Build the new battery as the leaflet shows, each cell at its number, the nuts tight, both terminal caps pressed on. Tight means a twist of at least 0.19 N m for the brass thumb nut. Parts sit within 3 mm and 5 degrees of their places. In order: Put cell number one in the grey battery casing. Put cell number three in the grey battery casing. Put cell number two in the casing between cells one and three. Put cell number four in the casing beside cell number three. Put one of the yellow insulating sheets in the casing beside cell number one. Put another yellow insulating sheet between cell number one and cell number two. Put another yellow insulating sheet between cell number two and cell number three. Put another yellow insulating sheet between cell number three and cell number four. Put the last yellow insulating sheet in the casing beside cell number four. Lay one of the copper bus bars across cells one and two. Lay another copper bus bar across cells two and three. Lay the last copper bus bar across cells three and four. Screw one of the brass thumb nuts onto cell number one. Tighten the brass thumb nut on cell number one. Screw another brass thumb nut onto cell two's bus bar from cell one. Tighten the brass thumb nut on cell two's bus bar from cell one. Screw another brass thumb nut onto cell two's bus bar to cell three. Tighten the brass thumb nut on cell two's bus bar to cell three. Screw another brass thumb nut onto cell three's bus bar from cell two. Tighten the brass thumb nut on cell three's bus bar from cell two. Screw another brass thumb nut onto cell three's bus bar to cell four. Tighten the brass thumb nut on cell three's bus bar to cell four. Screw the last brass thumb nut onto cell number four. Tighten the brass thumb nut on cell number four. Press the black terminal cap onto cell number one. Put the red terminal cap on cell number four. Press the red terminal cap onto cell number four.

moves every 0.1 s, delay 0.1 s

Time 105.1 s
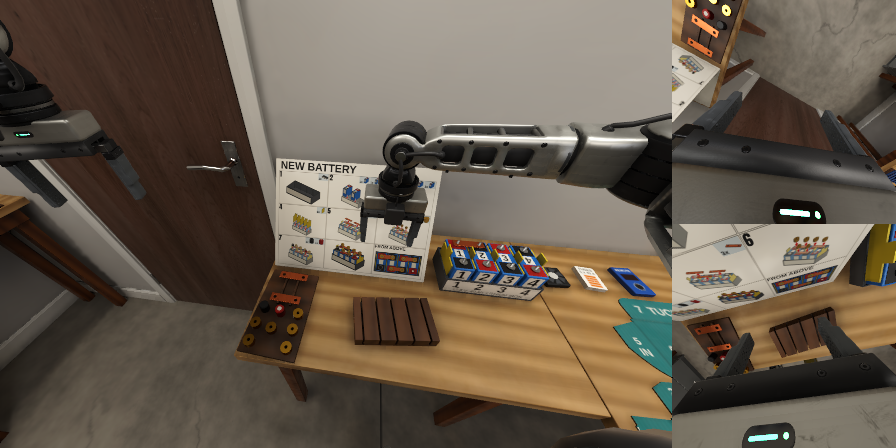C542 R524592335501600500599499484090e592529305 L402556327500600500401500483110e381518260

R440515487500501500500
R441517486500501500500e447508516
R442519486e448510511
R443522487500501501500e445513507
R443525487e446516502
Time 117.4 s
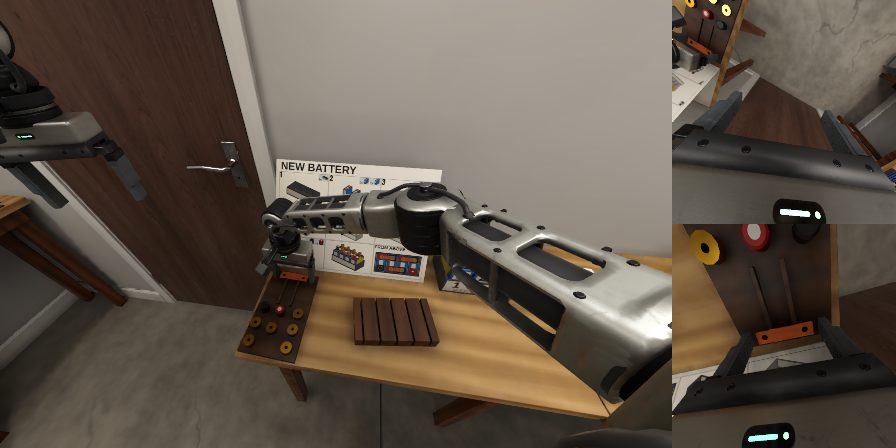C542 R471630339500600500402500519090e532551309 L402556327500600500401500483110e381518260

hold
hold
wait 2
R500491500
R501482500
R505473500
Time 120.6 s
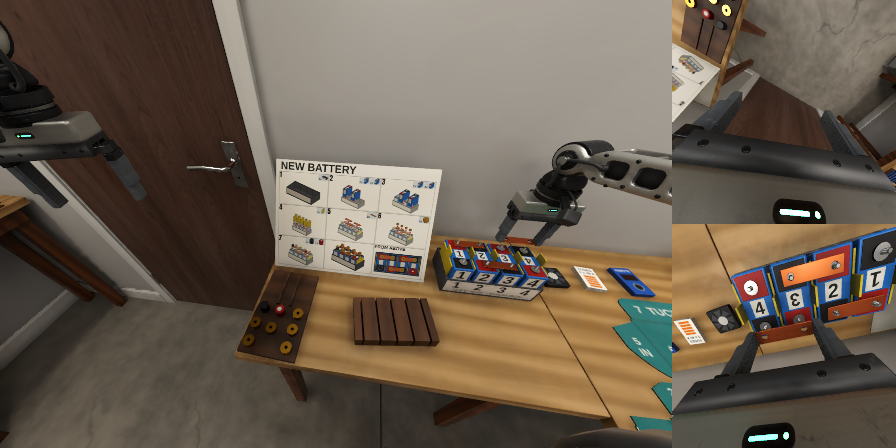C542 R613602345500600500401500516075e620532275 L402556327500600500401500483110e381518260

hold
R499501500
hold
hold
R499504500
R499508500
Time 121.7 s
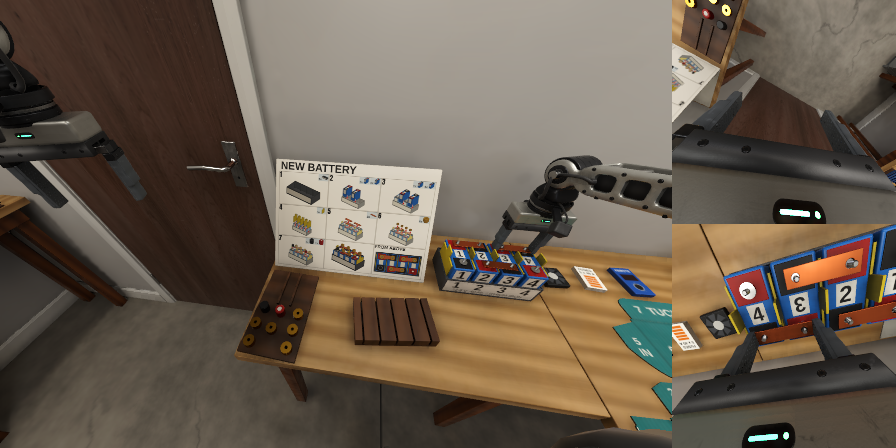C542 R613609345500600500401500516075e619534276 L402556327500600500401500483110e381518260

hold
hold
R500500500500500500511
hold
hold
hold
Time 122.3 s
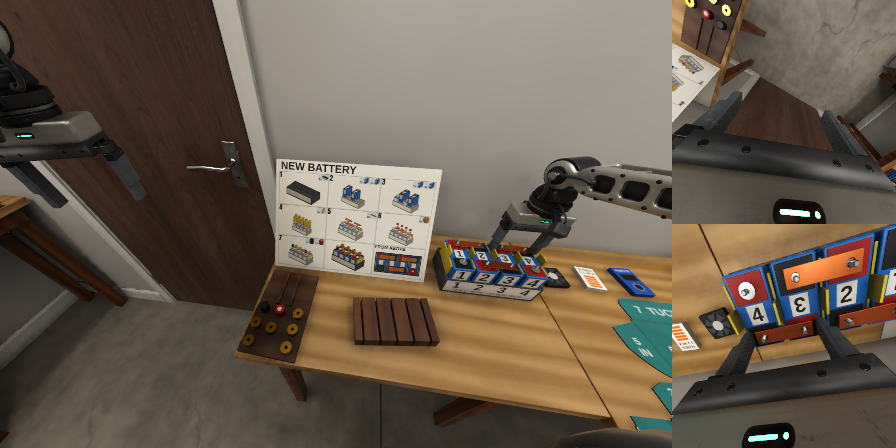C542 R613609345500600500401500516086e619534276 L402556327500600500401500483110e381518260

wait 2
R500492500
R500484500
R497480499
R490481498500500500460
R474487494500500500460
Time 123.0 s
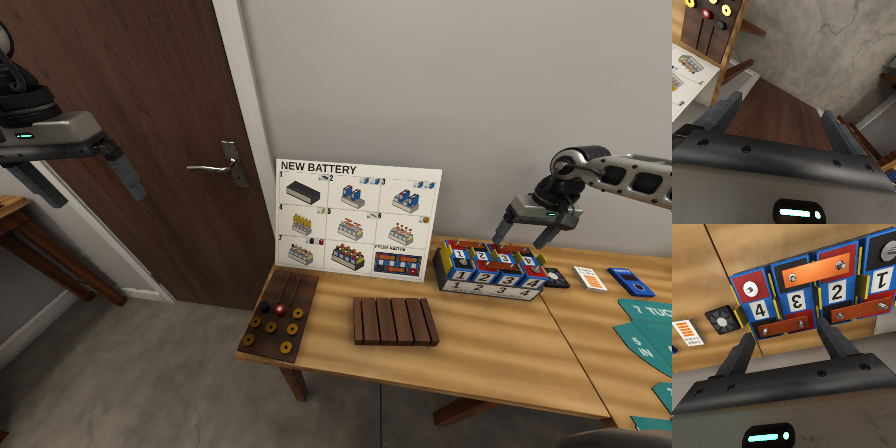C542 R612603344500600500401500516086e620533275 L402556327500600500401500483110e381518260

R458493490500500500460
R446498486500500500476e499496502 Le500501500
R440500485
R437502485
R438505485
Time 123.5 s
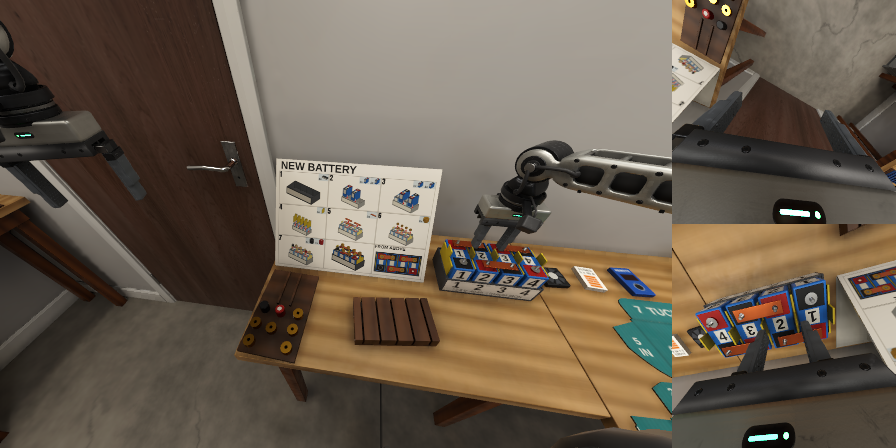C542 R587600338501600500401501516041e620531275 L402556327500600500401500483110e381518260

R438506484
R438506484e484500526
R438506485500500501500e478499529
R438507485e473500532
R439508485
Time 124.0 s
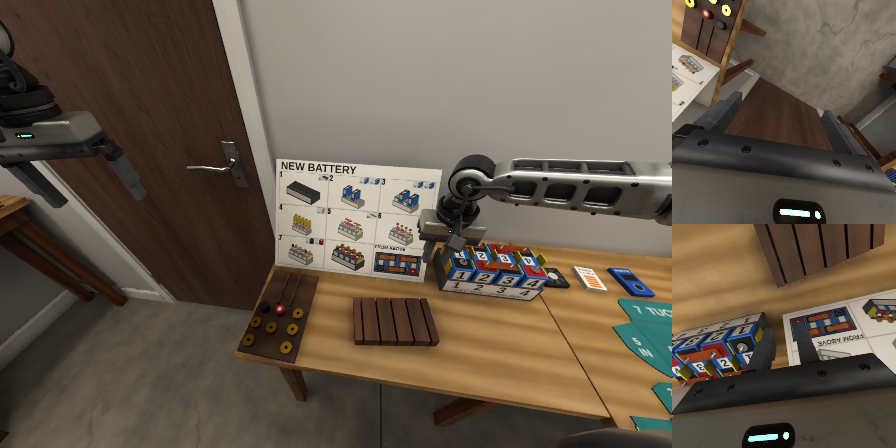C542 R553603330500600500401500516030e611531288 L402556327500600500401500483110e381518260

R439509485
R438509485
R438509485
R439510485e450507527
R439511485e447508523
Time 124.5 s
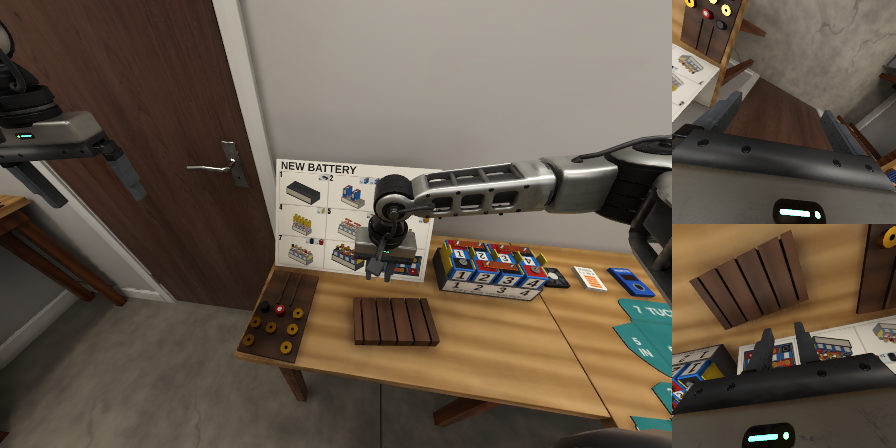C542 R520608322501600500401500516030e591535305 L402556327500600500401500483110e381518260

R439512485e445511518
R440513485e443512513
R441515485
R444517486
R457517489
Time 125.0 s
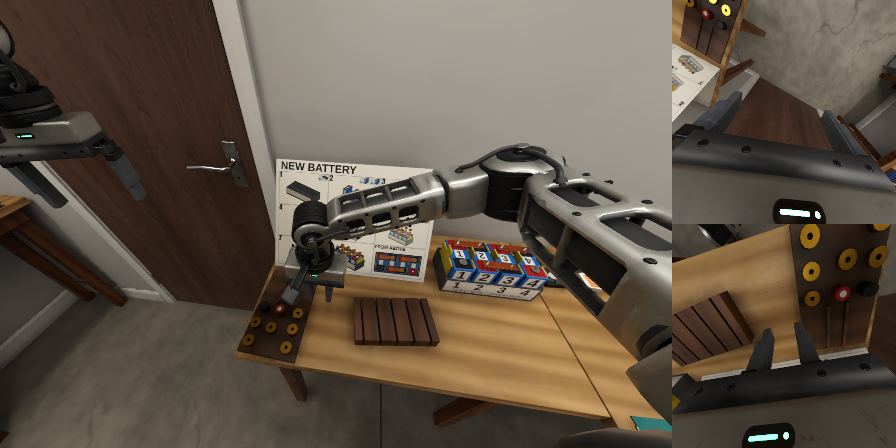C542 R488616315501600500401501516030e560540314 L402556327500600500401500483110e381518260

R473517493
R488513497
R496508500
R500504501
hold
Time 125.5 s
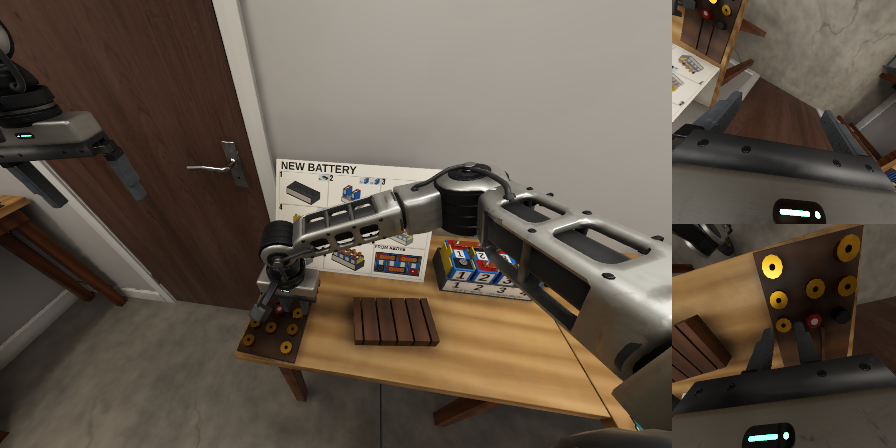C542 R477622312500600500401500516030e546546313 L402556327500600500401500483110e381518260

hold
hold
R500505500
R500511500
R501516499
R500517500
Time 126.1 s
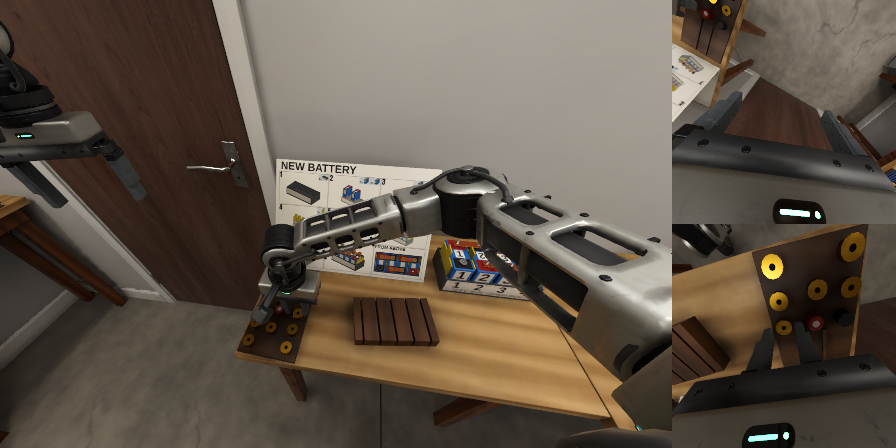C542 R477625312500600500401500516030e546548313 L402556327500600500401500483110e381518260

R500514500
R500507500
R500502500
hold
R500500500500500500483
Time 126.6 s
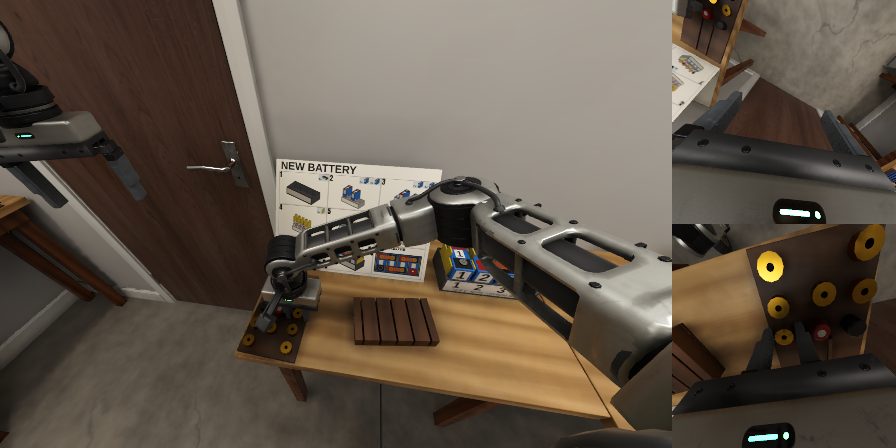C542 R477630312500600500401500516030e545551312 L402556327500600500401500483110e381518260

hold
hold
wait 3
R500492500
R500483500
R502474501
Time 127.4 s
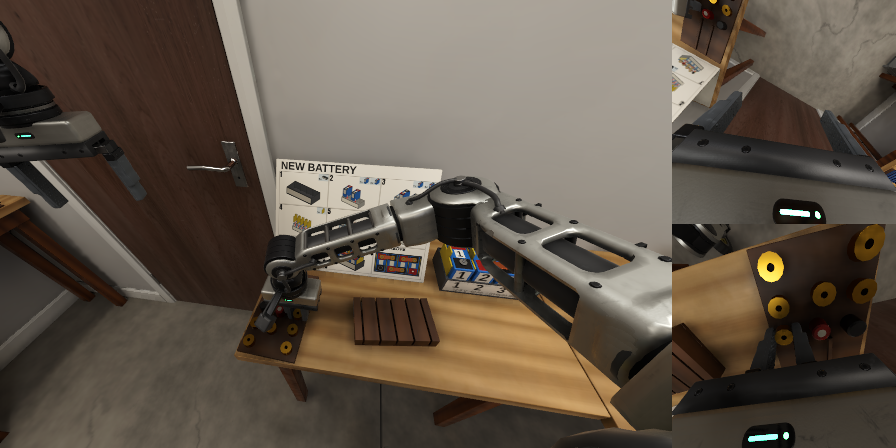C542 R477629312500600500401500516023e545550312 L402556327500600500401500483110e381518260

R506470502500499500500
R520471508500497500500
R537474514499496500500
R549477519499494500500
R555479521500493500500
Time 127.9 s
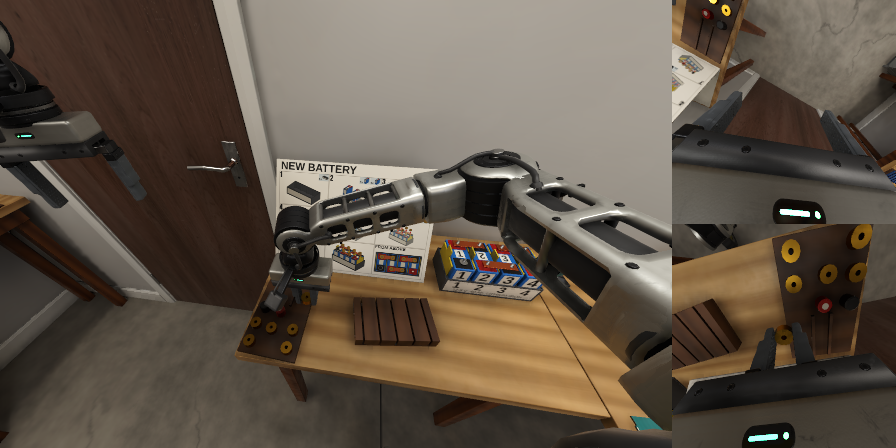C542 R486615315500600500401500512023e556541315 L402556327500600500401500483110e381518260

R557482521500493499500
R557484521500493499500
R557486522500493499500
R558487522500493500500
R559488521500493500500
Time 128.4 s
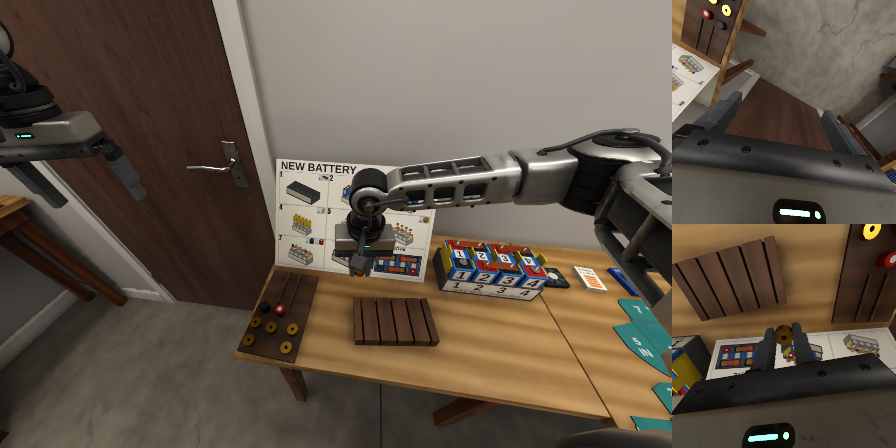C542 R516605326500600500400500499023e584534308 L402556327500600500401500483110e381518260

R559489522500493499500e538491476
R558490523500492499500e532492476 Le500498499
R558492523500492499500e529496476
R559493522500493500500e524497477
R559494522500493500500
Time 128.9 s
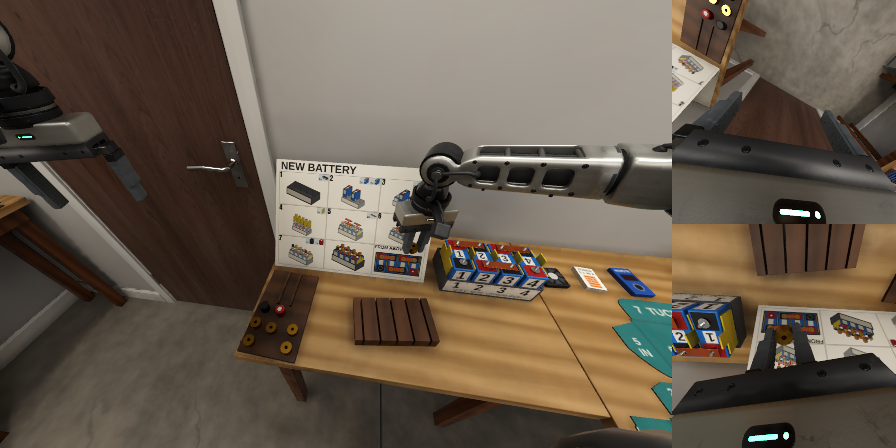C542 R548600338500600500401500485023e604531295 L402556327500600500401500483110e381518260

R558497522500493499500
R554500520500493499500
R541506515500494500500
R527511510500496500500
R512510505
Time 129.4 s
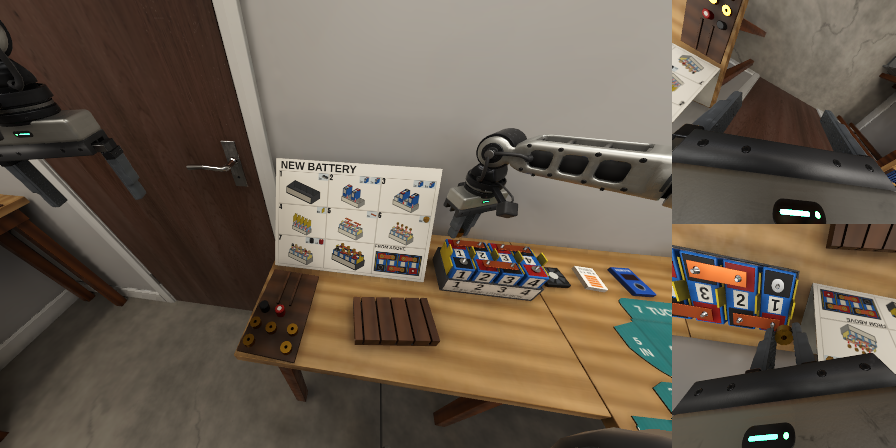C542 R577598348499600500404499474023e612530287 L402556327500600500401500483110e381518260

R503507502
hold
hold
hold
hold
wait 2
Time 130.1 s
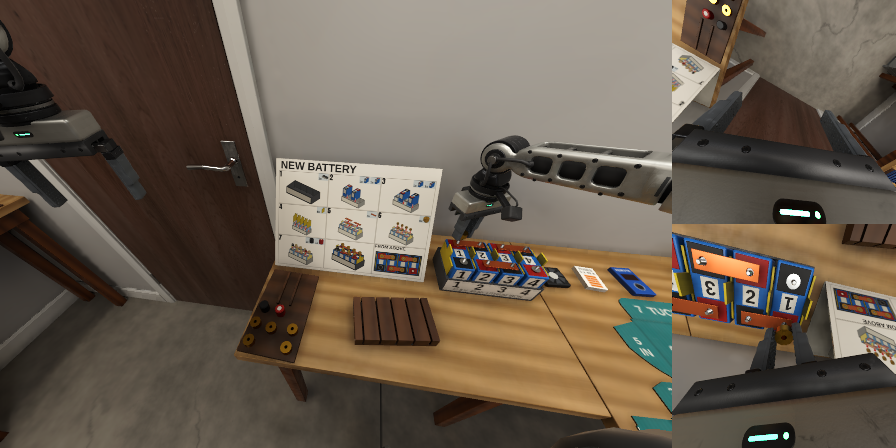C542 R580602350500600500404500472023e612532287 L402556327500600500401500483110e381518260

R499500500
hold
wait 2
R500502500
R500505500
R500508500
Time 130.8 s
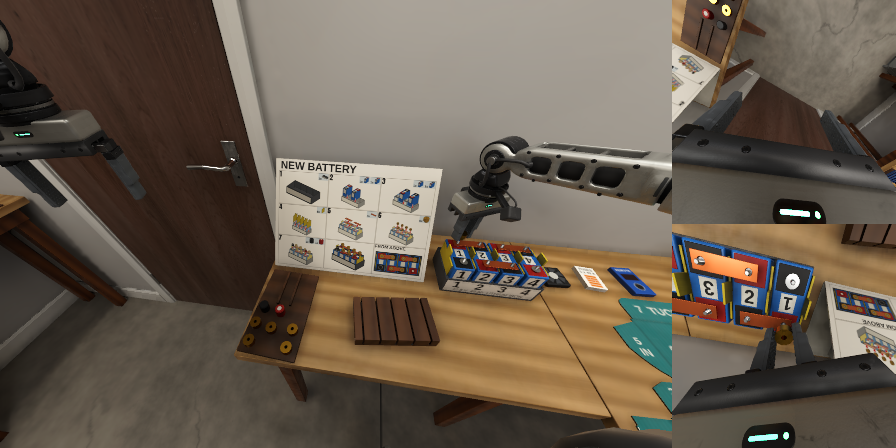C542 R579602350500600500404500472023e612532287 L402556327500600500401500483110e381518260

R500508500
R501506500
R500505500
hold
hold
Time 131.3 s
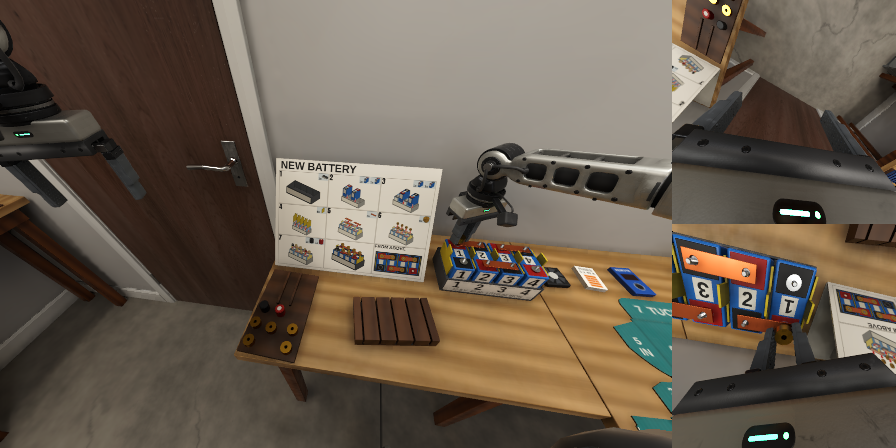C542 R580605350500600500404500472023e612533288 L402556327500600500401500483110e381518260

R500501500500524500500
R500501500500549500500
R500501500500560500500e500499500
R500501500500561499500
R500501500500561499500
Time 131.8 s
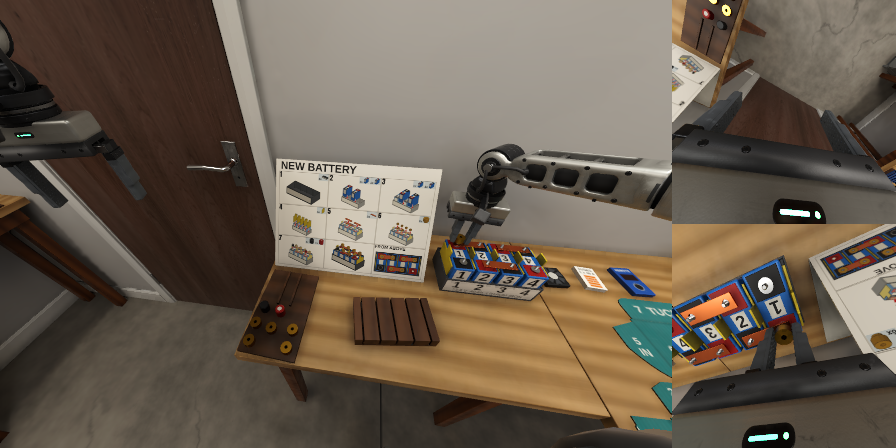C542 R580606350500600500408500539023e612533287 L402556327500600500401500483110e381518260

R500501500500560500500
R500501500500560500500e500497501
R500501500500561500500
R500501500500561500500
R500501500500560500500
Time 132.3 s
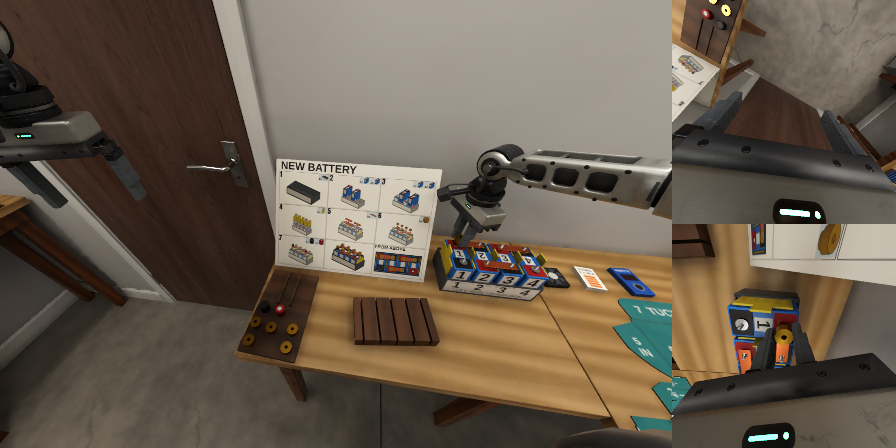C542 R580606350500600500494500600023e612532288 L402556327500600500401500483110e381518260

R500501500500560500500
R500501500500560500500
R500501500500561500500e500497501
R500501500500561500500
R500501500500560500500
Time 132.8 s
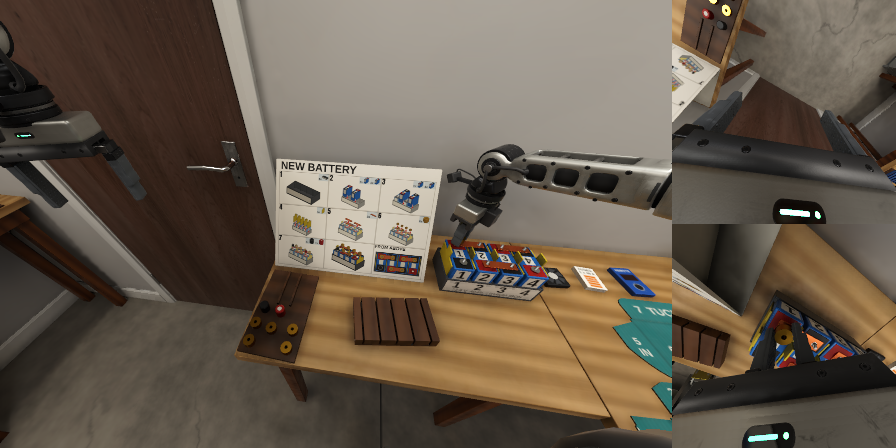C542 R580606350500600500587500549023e612533287 L402556327500600500401500483110e381518260

R500501500500560500500
R500501500500560500500
R500501500500561500500
R500501500500561500500e500497501
R500501500500560500500
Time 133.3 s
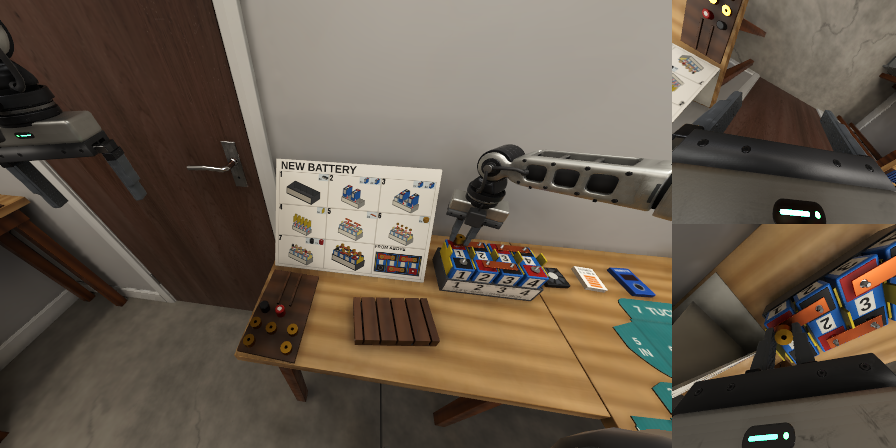C542 R580606350500600500583500444023e612533287 L402556327500600500401500483110e381518260

R499501500500560500500
R500501500500560500500
R500501500500560500500
R500501500500561500500
R500501500500561500500e500497501
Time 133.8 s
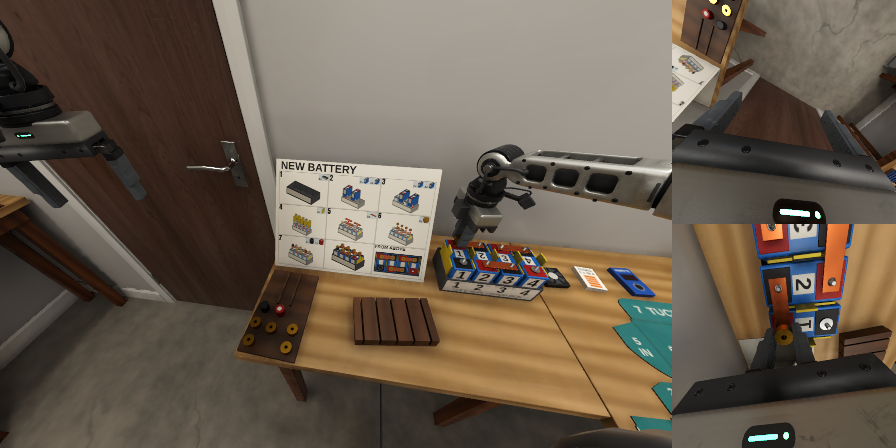C542 R580606350500600500487500401023e612533287 L402556327500600500401500483110e381518260

R500501500500552500510
R499501500500511500508
R500501500500467500500
R500499500500444500500
R500499500500440500500
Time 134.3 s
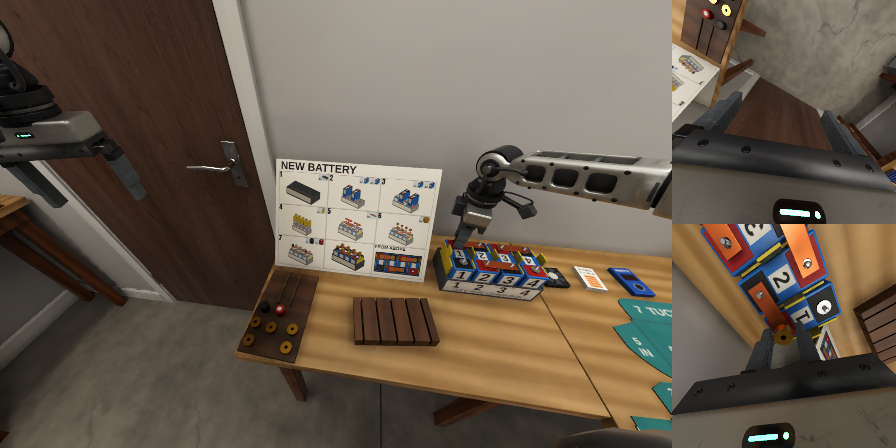C542 R580606350500600500468500405031e611532288 L402556327500600500401500483110e381518260

R500499500500440500500
R500500500500439500500
R500500500500439500500e500497501
R500499500500440500500
R500499501500440500500
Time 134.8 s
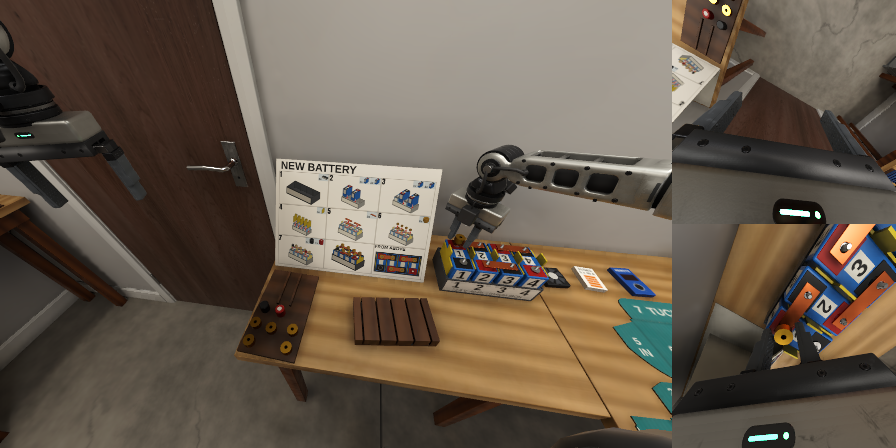C542 R580606350500600500571500429031e612533287 L402556327500600500401500483110e381518260

R500500500500440500500
R500500500500440500500
R500500500500439500500
R500500500500439500500e499499502
R500499500500440500500
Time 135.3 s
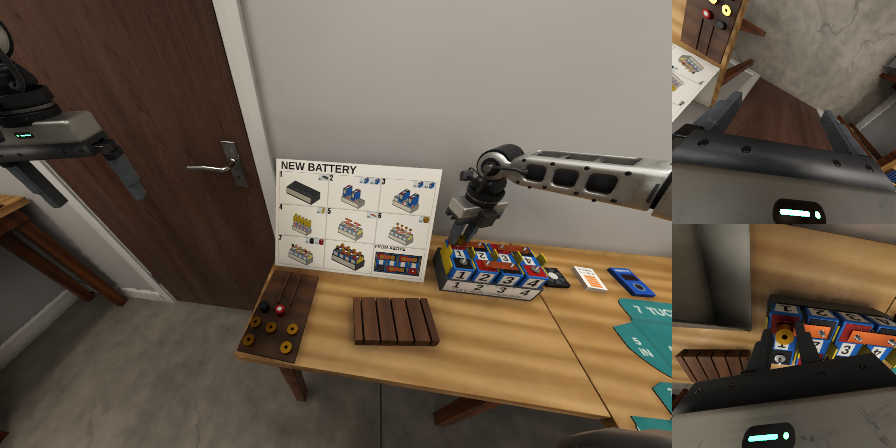C542 R580606350500600500595500532031e612533287 L402556327500600500401500483110e381518260

R500499500500440500500
R501500499500440500500
R500500500500440500500
R500500500500440500500e500497501
R500500500500439500500
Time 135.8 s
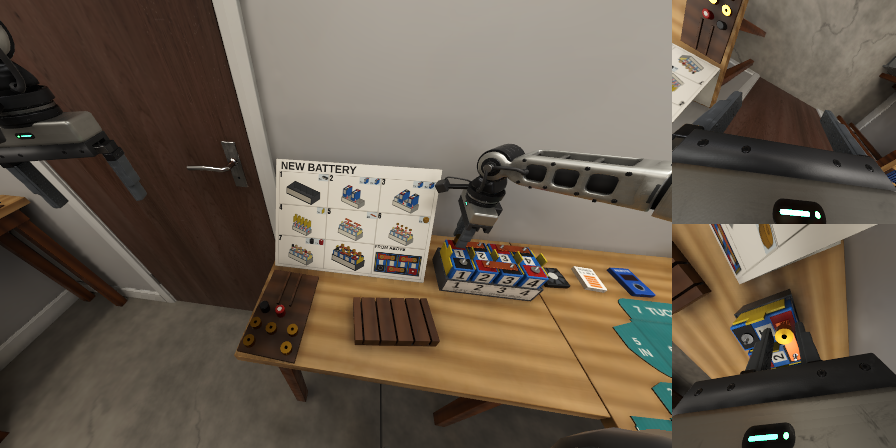C542 R580606350500600500513500599031e612533287 L402556327500600500401500483110e381518260

R500499500500439500500
R500500500499440500500
R500500500499440500500
R500500500500440500500
R500499500500440500500e500497501
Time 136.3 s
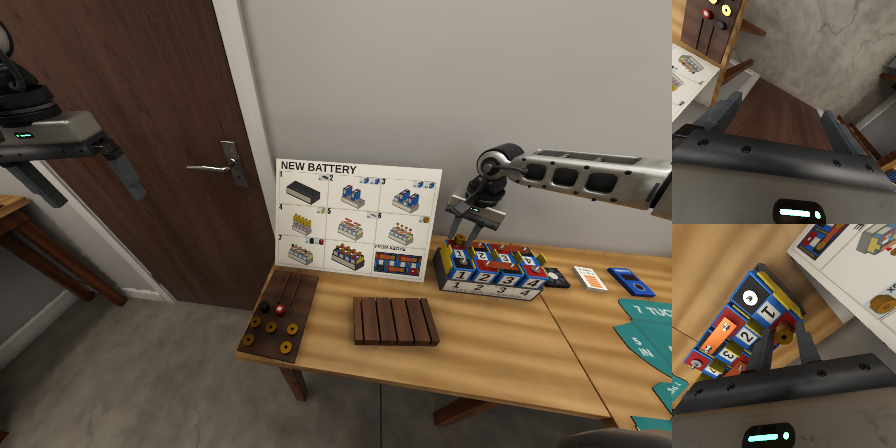C542 R580605350500600500417500556031e612533287 L402556327500600500401500483110e381518260

R500499500500439500500
R499499501500443500500
R500500500500464500500
hold
hold
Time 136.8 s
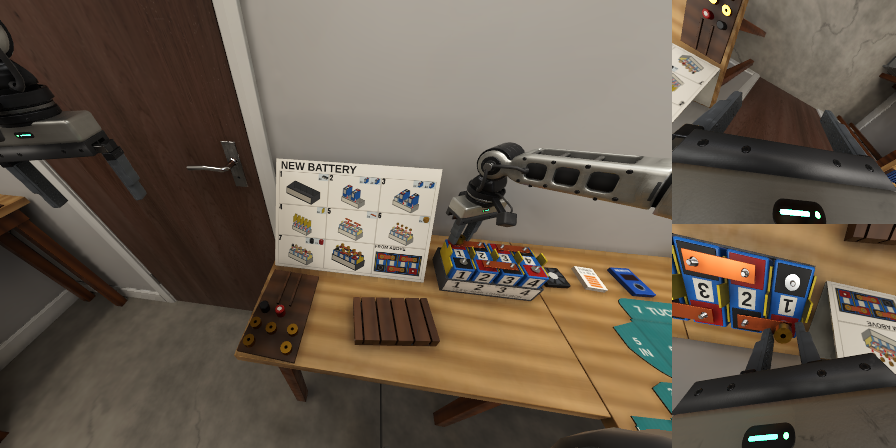C542 R580605350500600500404500472031e612533287 L402556327500600500401500483110e381518260

hold
R500501500500525500482
R500501500500549500500
R500500500500559500500
R500500500500560500500e499499502
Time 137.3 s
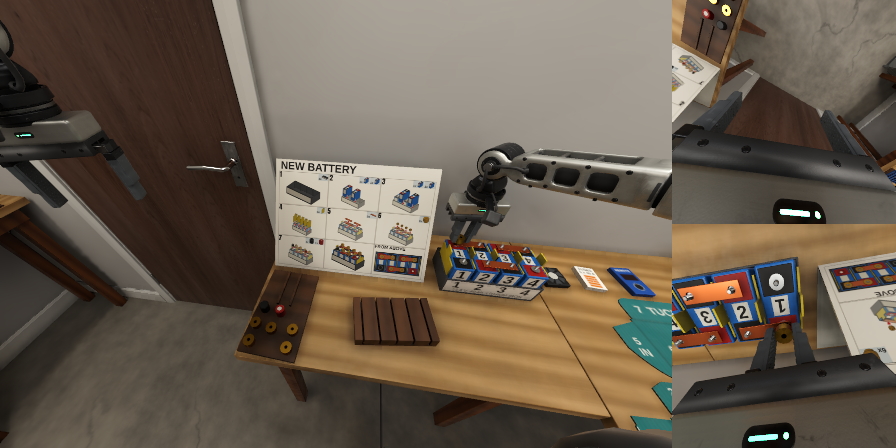C542 R580605350500600500401500517023e612533287 L402556327500600500401500483110e381518260

R500500500500561500500
R499500500500561500500
R499500500500560500500
R499500500500560500500e500497501
R500500500500560500500
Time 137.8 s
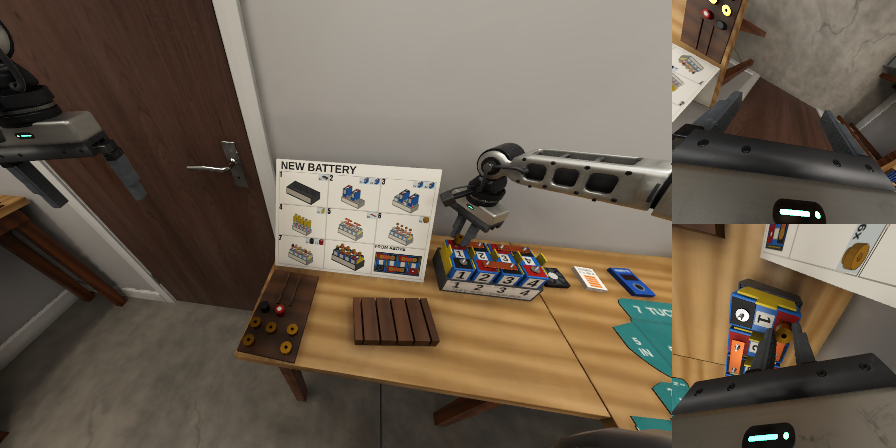C542 R580605350500600500472500596023e612533287 L402556327500600500401500483110e381518260

R500500500500561500500
R500500500500561500500
R499500500500560500500
R499500500500560500500e500497501
R499500500500561500500
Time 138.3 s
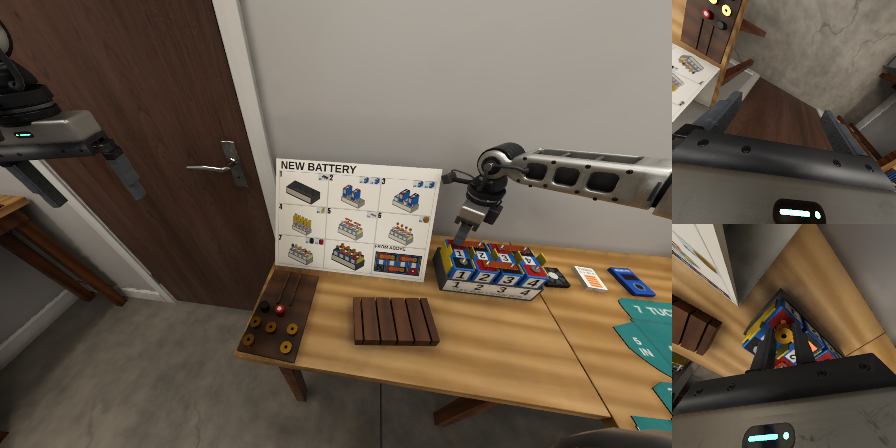C542 R580605350500600500574500568023e612533287 L402556327500600500401500483110e381518260

R500500500500561500500
R500500500500560500500
R500500500500560500500
R499500500500560500500
R499500500500560500500e500497501
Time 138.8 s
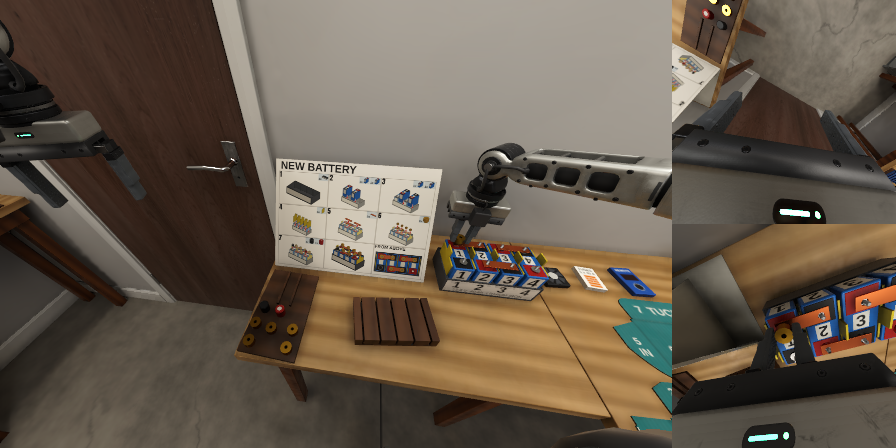C542 R580605350500600500593500464023e612532287 L402556327500600500401500483110e381518260

R499500500500561500500
R500500500500561500500
R500500500500560500500
R500500500500560500500
R500500500500560500500
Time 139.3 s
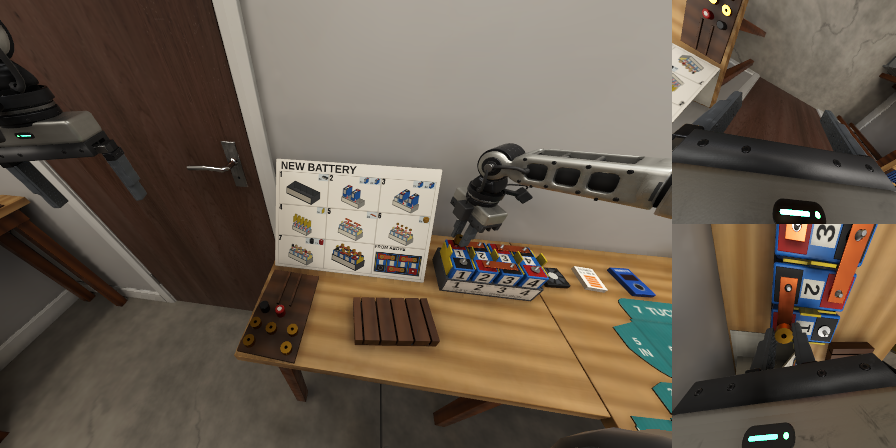C542 R580605350500600500509500400023e612532287 L402556327500600500401500483110e381518260

R500500500500561500500e500498501
R500500500500553500510
R499500500500511500508
R500500500500466500500
R500500500500444500500
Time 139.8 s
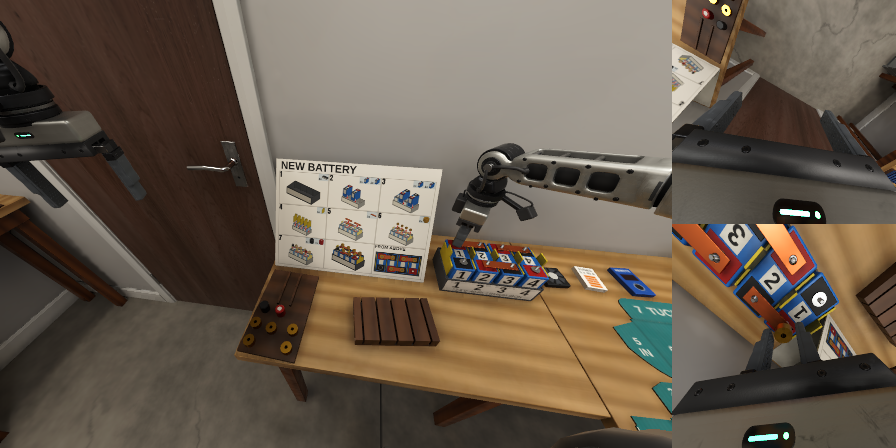C542 R579605350500600500449500414031e612532287 L402556327500600500401500483110e381518260

R501500500500440500500
R500501500500440500500e500497501
R500500500500440500500
R500500500500439500500
R500500500500439500500
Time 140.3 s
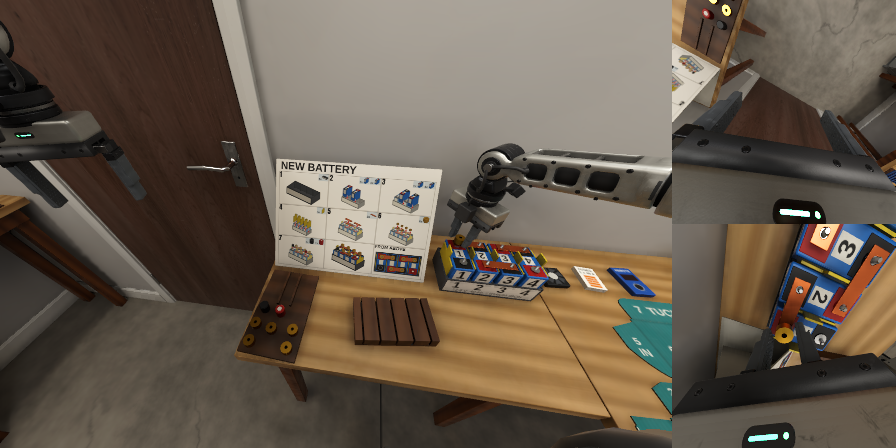C542 R579605350500600500553500415031e612532287 L402556327500600500401500483110e381518260

R500500500500440500500
R500500500500440500500
R500500500500440500500
R500500500500440500500e500497501
R500500500500440500500
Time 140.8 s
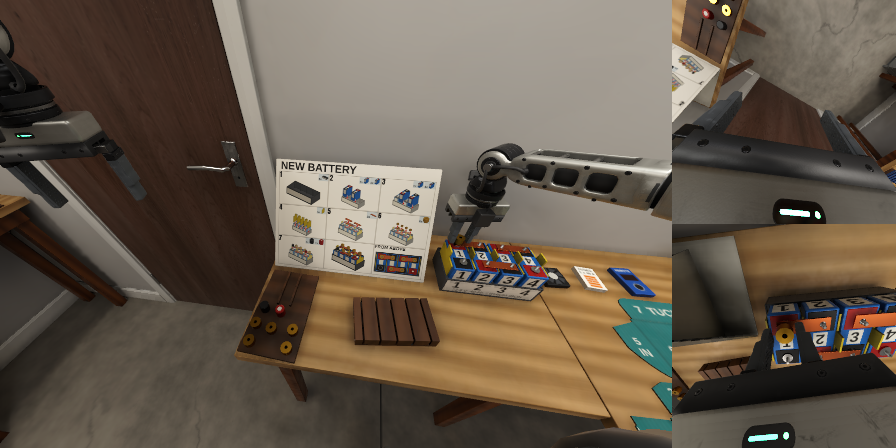C542 R580605350500600500599500510031e612533287 L402556327500600500401500483110e381518260

R500500500500439500500
R500500500500439500500
R501500500500440500500
R500500500500440500500
R500500500500440500500e500497501
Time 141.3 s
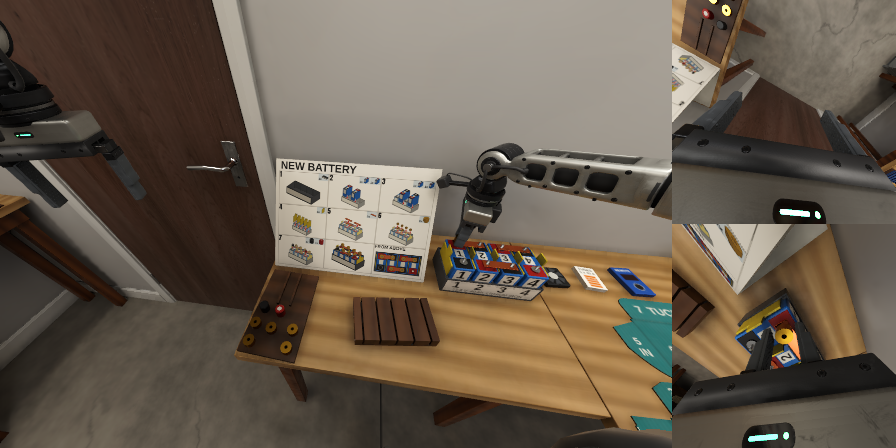C542 R580605350500600500535500594031e612533287 L402556327500600500401500483110e381518260

R500500500500440500500
R500500500500439500500
R500500500499439500500
R500500500499440500500
R500500500500440500500
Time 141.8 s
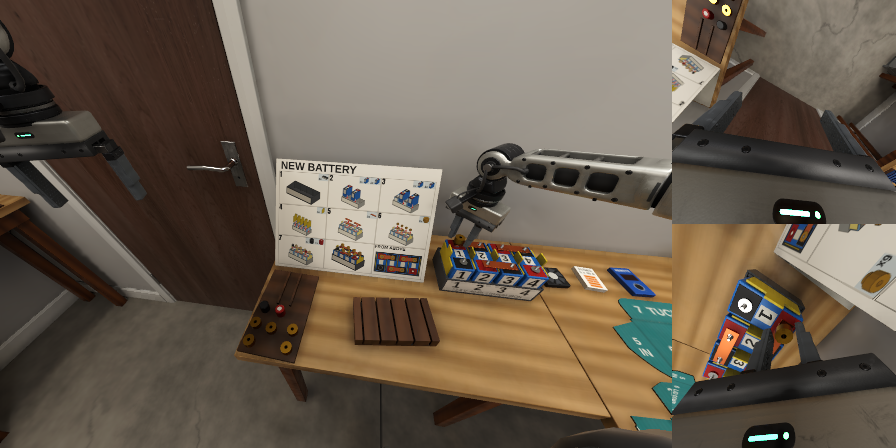C542 R580605350500600500431500572031e612533287 L402556327500600500401500483110e381518260

R500500500500440500500e500497501
R500500500500440500500
R500500501500444500500
R500500500500464500500
hold
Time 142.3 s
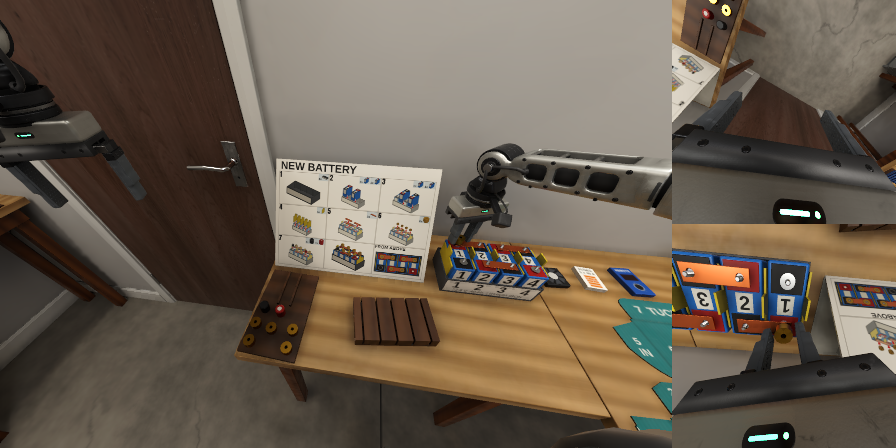C542 R580605350500600501403500477031e612532287 L402556327500600500401500483110e381518260

R500500499500498500500
hold
R500500500499504500482
R500500500499525500500
R500500500500547500500
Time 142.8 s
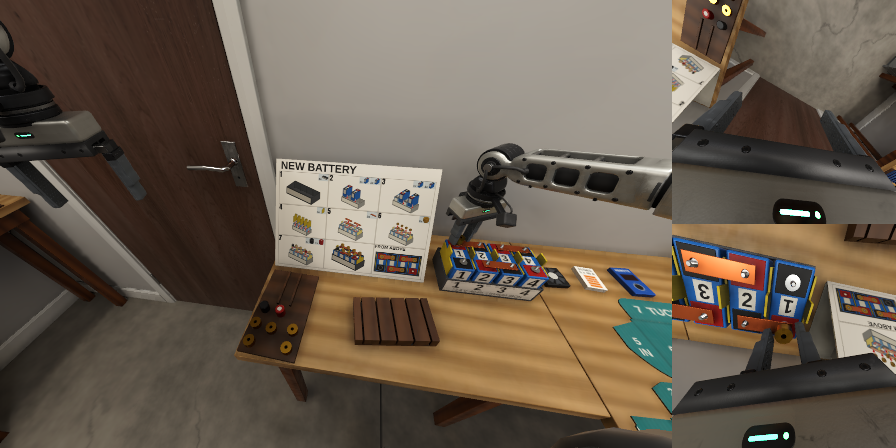C542 R580605350500600500402500478023e612533287 L402556327500600500401500483110e381518260

R500500500501558500500
R500500500500560500500
R500500500500560500500e499498502
R500500500500560500500
R500500500500561500500
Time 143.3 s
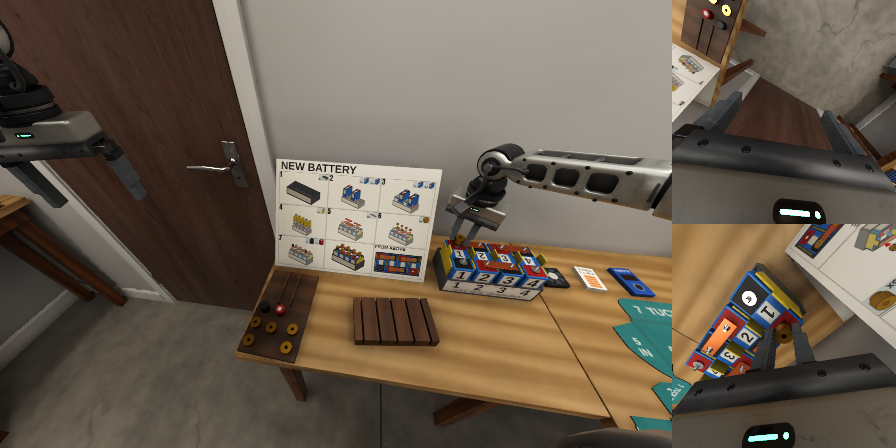C542 R580606350500600500433500574023e612533287 L402556327500600500401500483110e381518260

R500500500500561500500
R500500500500560500500e500498501
R500500500500560500500
R500500500500561500500
R500500500500561500500
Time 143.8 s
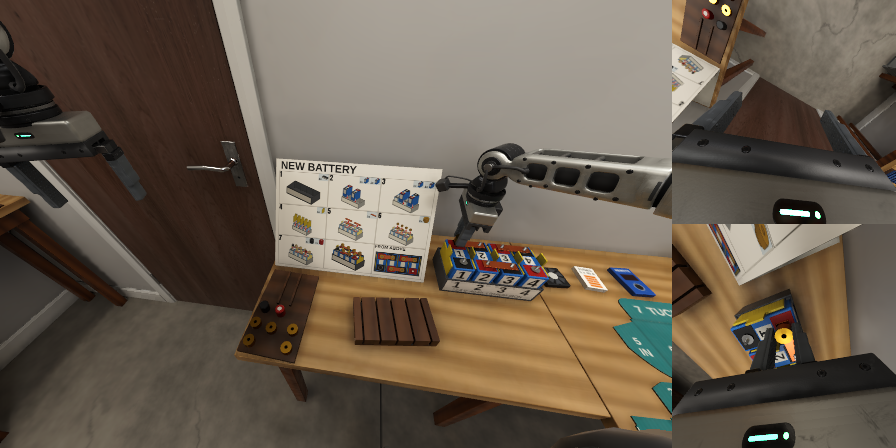C542 R580605350500600500537500593023e612532287 L402556327500600500401500483110e381518260

R500500500500560500500
R500500500500560500500e500497501
R500500500500560500500
R499500500500560500500
R499500500500561500500
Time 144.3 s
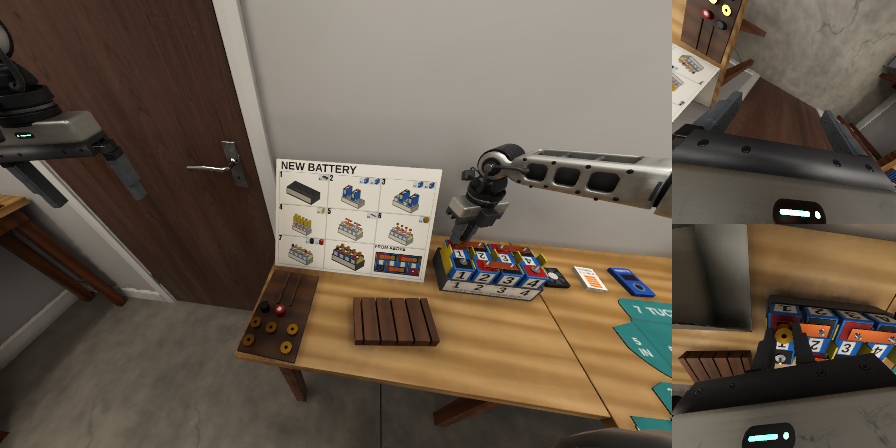C542 R580606350500600500600500508023e612532287 L402556327500600500401500483110e381518260

R499500500500561500500
R500500500500560500500
R500500500500560500500e500497501
R500500500500561500500
R499500500500561500500
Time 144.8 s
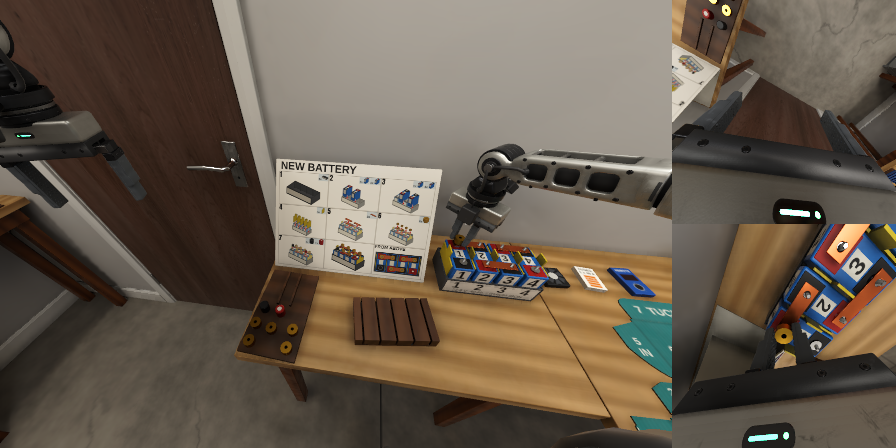C542 R580606350500600500551500414023e612532287 L402556327500600500401500483110e381518260

R499500500500560500500
R499500500500560500500
R499500500500560500500
R500500500500552500510e500498501
R500500500500511500508
